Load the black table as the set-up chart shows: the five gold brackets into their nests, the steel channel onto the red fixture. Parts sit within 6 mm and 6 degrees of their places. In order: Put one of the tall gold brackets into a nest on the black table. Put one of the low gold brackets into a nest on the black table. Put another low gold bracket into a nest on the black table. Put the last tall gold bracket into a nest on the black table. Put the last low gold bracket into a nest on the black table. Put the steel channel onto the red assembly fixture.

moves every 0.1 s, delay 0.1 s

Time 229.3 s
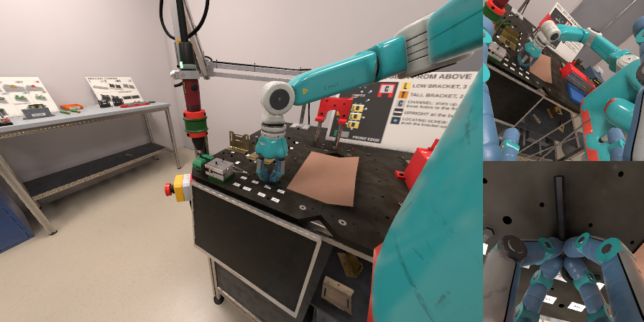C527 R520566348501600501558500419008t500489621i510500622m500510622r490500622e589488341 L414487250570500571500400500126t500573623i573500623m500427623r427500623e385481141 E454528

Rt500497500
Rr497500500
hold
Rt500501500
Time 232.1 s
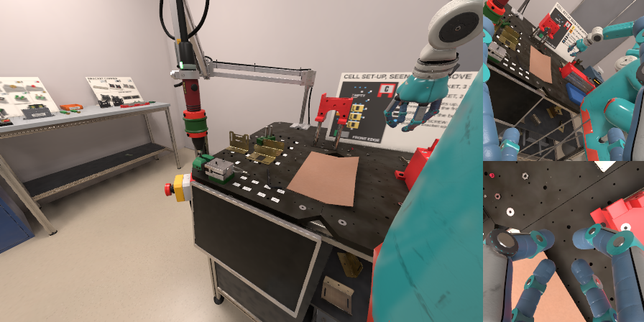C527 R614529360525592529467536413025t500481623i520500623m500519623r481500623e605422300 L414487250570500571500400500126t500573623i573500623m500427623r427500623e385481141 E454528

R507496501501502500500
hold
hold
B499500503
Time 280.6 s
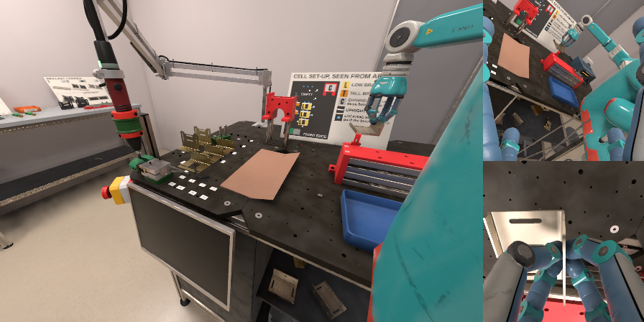C527 R611533379500600500542500409000t500495622i507500622m500507622r494500623e627476309 L414487250570500571500400500126t500573623i573500623m500427623r427500623e385481141 E454528

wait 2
Li504500498r496500498
Li511500494r489500494
Li516500491r484500491
Li519500488r481500488
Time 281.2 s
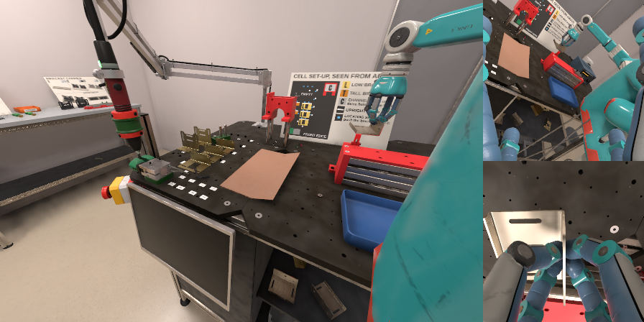C527 R611533379500600500542500409000t500495622i507500622m500507622r494500623e627475309 L414487250570500571500400500126t500573623i576500622m500427623r424500622e385481141 E454528

hold
Li509500493r491500493
hold
hold
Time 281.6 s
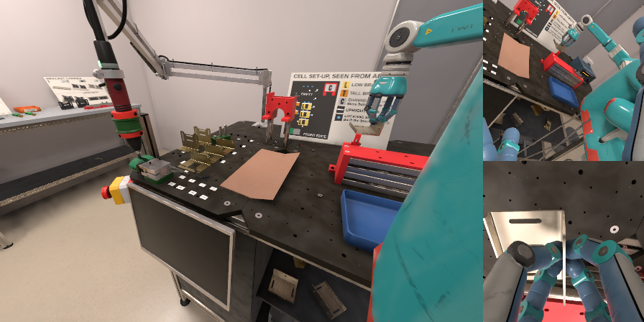C527 R611533379500600500542500409000t500495622i507500622m500507622r494500623e627475309 L414487250570500571500400500126t500573623i594500610m500427623r406500610e385481141 E454528

hold
Re500505501
R501497500e500512500 Le500500501
Re499517501 Lt500499500m500501500
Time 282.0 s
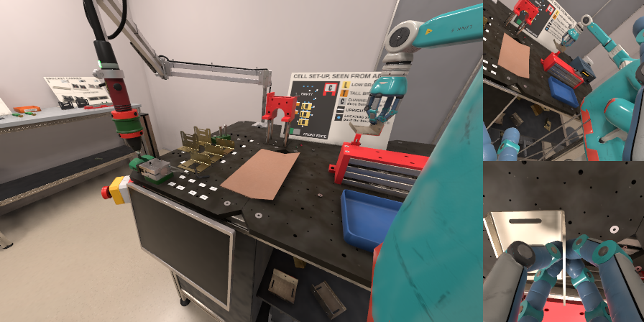C527 R611533379500600500542500409000t500495622i507500622m500507622r494500623e627476309 L414487250570500571500400500126t500573623i596500609m500427623r404500609e385481141 E454528

R498488498498501501500 L502498501498500498500t500491500m500509500
R493474494495502504500 L504499504494500494500t500488500m500512500
R481470487492503507500 L506499505491500491500t500489500m500511500
R467479478490504508500 L506499506490500490500t500492500m500511500
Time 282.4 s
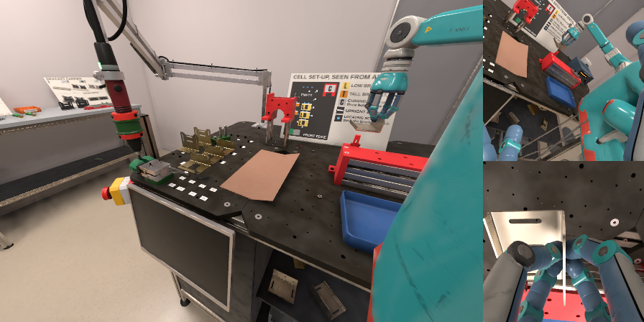C527 R609529378497600497541498409000t500495622i507500622m500507622r494500623e626480310 L415488251570500571496400504117t500565624i596500609m500435624r404500609e385481142 E454528

R459486473489505508500 L507499506490500490500t500493500m500511500
R456487471489505508500m499462459e501493500 L507498506490500490500m500511500
R456488470489505509500m499462459e501488499 L507498505490500490500t500495500m500509500e498498503
R456488469489505509500t499528475m499462459e500493500 L506498505491500490500t500494500m500504500e498498506
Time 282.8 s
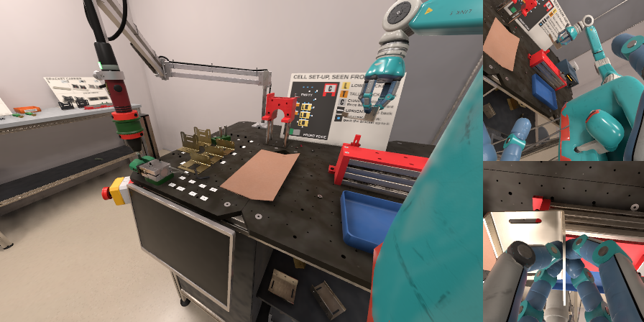C527 R593522368485597483535489407000t500495622i507500622m500507622r494500623e626478310 L417488254570500571481404519094t500555624i596500609m500448623r404500609e384481144 E454528

R456488470488505508500t499528475m499462459r539500455 L506499506491500490500t500493500m500503500e497496508
R456489471488505508500t499528475m499462459e497500504 L506499507491500491500t500499500m500508499e497496507
R456489471488505508500t499528475m499462459 L506499506490500491500t500486499i497500503m500527495r503500503
R456487470488505508500t499528475i464499460m498462459 L507498505490500490500t500498500i501500500m500500499r499500500
